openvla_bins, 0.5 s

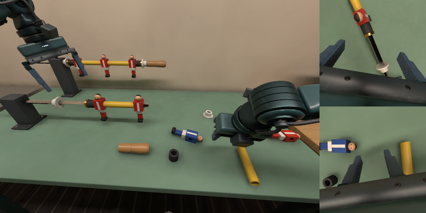R 204 100 390, 4 50 86, 99 12 -11, 46. L -319 -92 422, 22 80 56, -63 56 -54, 110. Base. Head 4 33. Camera 373, 0 -84 -55

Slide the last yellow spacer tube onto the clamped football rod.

181 149 119 92 136 136 107 128 128 128 128 128 128 255 128 128 128 128 128
